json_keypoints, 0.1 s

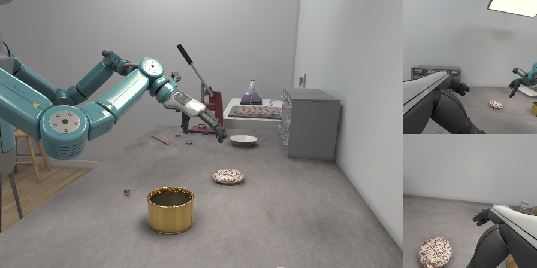R 660 -319 908, 42 10 -90, 37 -93 7, 96, tips 15 -23 117, 21 116 118, 4 117 119. L 580 105 1012, -12 -79 -60, -90 34 -27, 96, tips 15 12 123, 21 -106 124, 4 -106 125. Camera 317 -1096 1120, 39 89 -24, 92 -39 2
{"right": {"points": [609.7, -331.2, 1015.9, 638.2, -265.2, 903.7, 681.6, -372.5, 911.5], "thumb": [14.7, -22.5, 117.2], "index": [21.0, 116.1, 117.7], "middle": [4.3, 117.0, 119.4]}, "left": {"points": [594.3, 199.7, 1084.4, 527.7, 125.0, 996.4, 632.2, 85.3, 1027.4], "thumb": [15.1, 11.9, 123.1], "index": [21.2, -105.6, 124.3], "middle": [4.1, -106.2, 125.3]}}

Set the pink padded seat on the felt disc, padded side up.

{"done": true}
